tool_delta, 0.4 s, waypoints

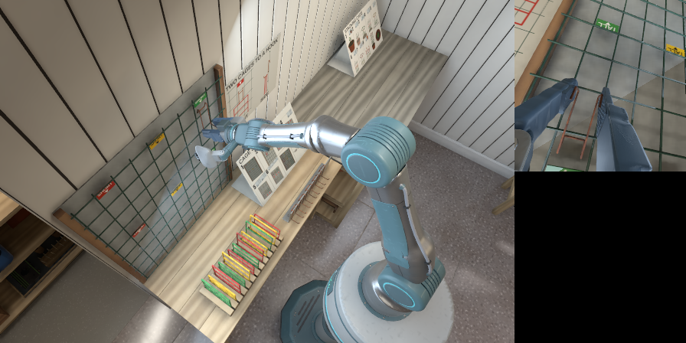R -146 899 667, -68 57 46, -57 0 -82, 38. Base. Camera 1467, 2 87 50, 100 -2 0

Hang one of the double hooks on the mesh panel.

R514500510500500500462 B500500500
